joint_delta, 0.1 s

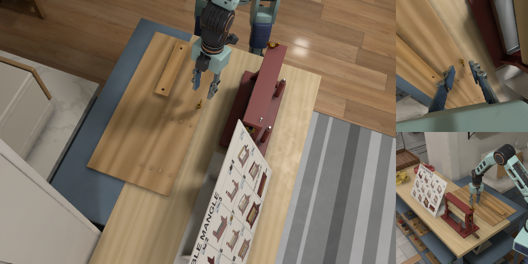R joints -3 38 -19 103 19 34 5, 556 -112 102, 14 -5 -99, 52 86 3, 44. Torso joints 437. Base. Camera 1169 -136 1108, -42 2 -91, -8 100 5

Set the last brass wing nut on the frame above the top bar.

R533519533499491462426500
